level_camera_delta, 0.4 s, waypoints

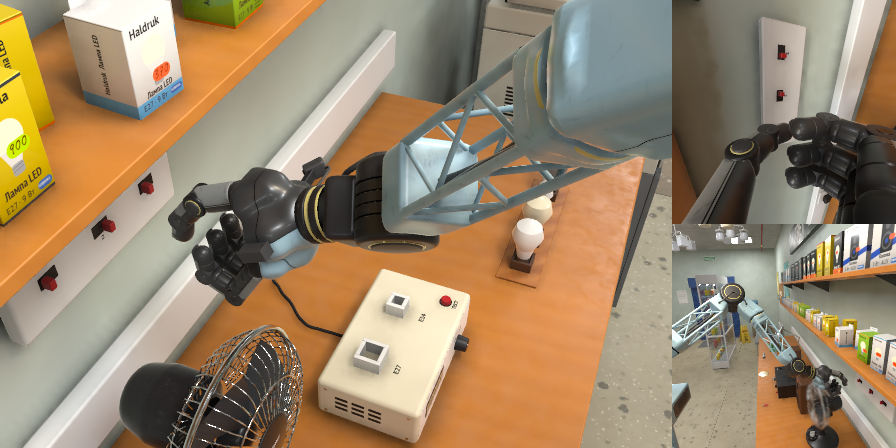R -177 567 651, -83 42 36, 39 91 -17, 0, tips 0 0 175, 30 14 132, 0 15 133, -30 14 132. Camera 1891, -1 65 76, 100 1 0

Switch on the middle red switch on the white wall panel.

done
